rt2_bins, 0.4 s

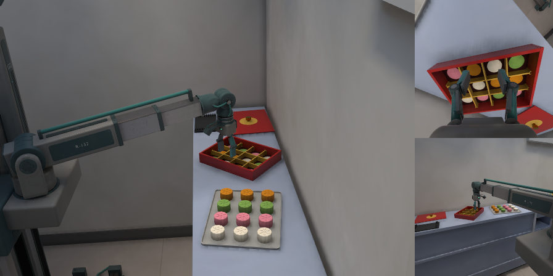R 745 228 83, 0 0 -100, -63 78 0, 58. Base. Camera 671 -1398 938, 0 90 -44, 100 -3 -6

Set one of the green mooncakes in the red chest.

0 121 55 130 128 127 91 101 128 128 128
